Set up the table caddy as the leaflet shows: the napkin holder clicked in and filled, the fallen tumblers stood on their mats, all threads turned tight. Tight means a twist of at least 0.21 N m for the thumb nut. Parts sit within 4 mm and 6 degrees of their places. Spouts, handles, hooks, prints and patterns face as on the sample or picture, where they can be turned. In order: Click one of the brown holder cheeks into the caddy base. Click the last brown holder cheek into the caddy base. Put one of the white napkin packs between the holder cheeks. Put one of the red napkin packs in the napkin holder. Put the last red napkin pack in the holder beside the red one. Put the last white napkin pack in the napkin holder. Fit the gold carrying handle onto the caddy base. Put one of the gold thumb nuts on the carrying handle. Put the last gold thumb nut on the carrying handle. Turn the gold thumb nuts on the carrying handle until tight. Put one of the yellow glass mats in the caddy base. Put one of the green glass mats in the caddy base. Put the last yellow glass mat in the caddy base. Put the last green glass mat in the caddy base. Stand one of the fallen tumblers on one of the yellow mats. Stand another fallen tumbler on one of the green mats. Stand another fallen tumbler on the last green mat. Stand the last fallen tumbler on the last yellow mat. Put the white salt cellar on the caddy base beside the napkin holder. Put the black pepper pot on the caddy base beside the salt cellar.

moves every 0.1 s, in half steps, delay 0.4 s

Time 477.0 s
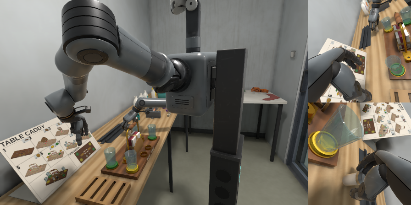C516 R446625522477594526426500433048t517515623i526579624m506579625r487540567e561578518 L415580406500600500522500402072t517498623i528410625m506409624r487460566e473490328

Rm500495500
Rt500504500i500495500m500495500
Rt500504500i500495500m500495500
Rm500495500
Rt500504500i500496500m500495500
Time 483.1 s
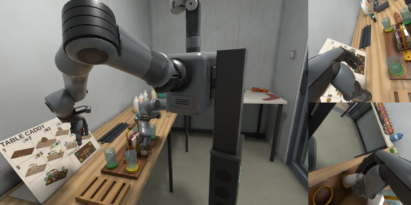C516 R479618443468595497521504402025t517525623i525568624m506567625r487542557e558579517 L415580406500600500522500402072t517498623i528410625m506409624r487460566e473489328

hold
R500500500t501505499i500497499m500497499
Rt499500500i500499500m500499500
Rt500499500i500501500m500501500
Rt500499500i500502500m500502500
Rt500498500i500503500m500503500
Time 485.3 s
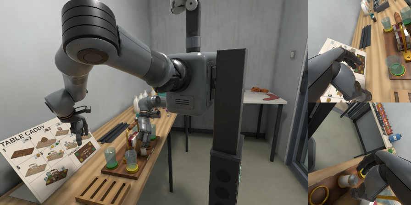C516 R480611443468595497521504402047t516515623i526578624m506579625r487540567e558578517 L415580406500600500522500402072t517498623i528410625m506409624r487460566e473489328

R506470598497516495500e546472532
R497474599495518493500e542474527
R493480599495518493500e535474522
R490484602495518496500
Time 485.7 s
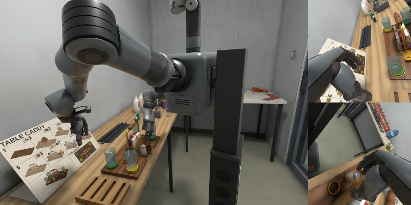C516 R486602458472596499513503401048t516514623i526579624m506579625r487540567e566574524 L415580406500600500522500402072t517498623i528410625m506409624r487460566e473489328

R485486602495520496500
R481488603494522495500
R478490602495522496500
R475494602495524496500
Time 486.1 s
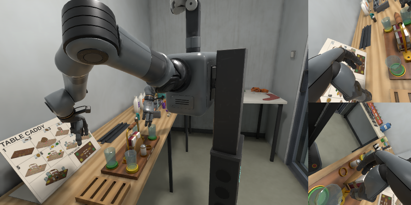C516 R486597479476597499500499400048t516514623i526579624m506579625r487540567e575568531 L415580406500600500522500402072t517498623i528410625m506409624r487460566e473489328

R472498601493524497500
R471500602494526499500
R468504602497528499500
R464508600499528498500
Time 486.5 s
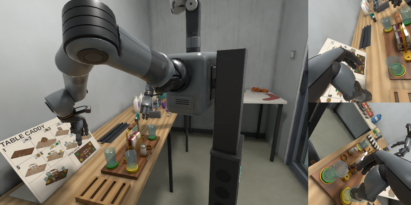C516 R482594501478598498484494401048t516514623i526579624m506579625r487540567e579563534 L415580406500600500522500402072t517498623i528410625m506409624r487460566e473489328

R459512599499528498500
R457516597500528500500
R455520594504528502500
R453526590508528502500
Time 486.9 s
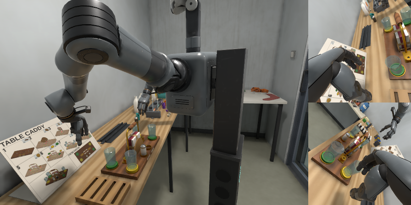C516 R476595523479598498465491407048t516514623i526579624m506579625r487540567e578561536 L415580406500600500522500402072t517498623i528410625m506409624r487460566e473489328

R453532588511528502500
R458540584513528505500
R463546581517528508500
R473546570520524508500
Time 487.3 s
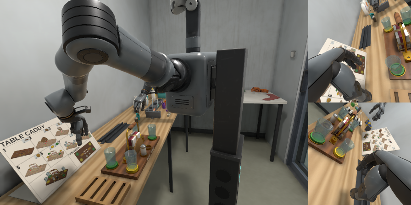C516 R466599544479598503446491416048t516514623i526579624m506579625r487540567e571560537 L415580406500600500522500402072t517498623i528410625m506409624r487460566e473489328

R483538553519518506500
R493528532513510505500
R496512512507504503500
hold
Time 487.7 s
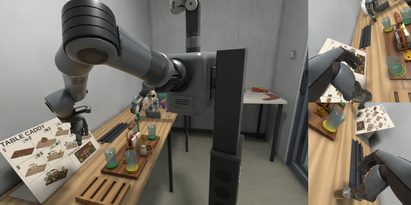C516 R458607562478596516430496428048t516514623i526579624m506579625r487540567e564561537 L415580406500600500522500402072t517498623i528410625m506409624r487460566e473489328

hold
hold
hold
R501514497
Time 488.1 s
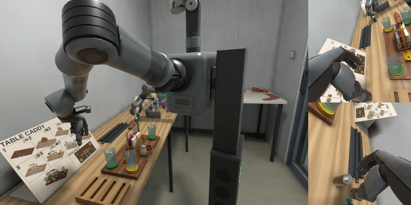C516 R456612569477594525426500433048t516514623i526579624m506579625r487540567e562562536 L415580406500600500522500402072t517498623i528410625m506409624r487460566e473489328

R501528494500502500500
R501534494
R501532497
R502530499
R501530502
